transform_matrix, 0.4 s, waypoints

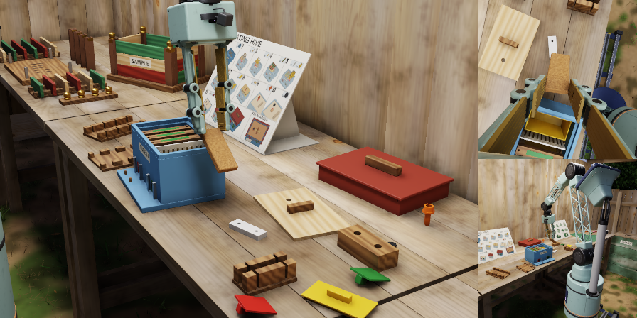R 335 -496 216, -18 -17 -97, -85 52 7, 45. Base. Camera -807 -1092 634, 84 39 -37, 42 -91 0
matrix: -0.487 -0.854 -0.181 0.335 -0.839 0.515 -0.174 -0.496 0.242 0.067 -0.968 0.216; gripper: 0.045
base: 0.000 0.000 0.000

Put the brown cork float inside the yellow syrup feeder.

matrix: -0.097 -0.983 -0.154 0.362 -0.994 0.105 -0.042 -0.472 0.057 0.149 -0.987 0.240; gripper: 0.042
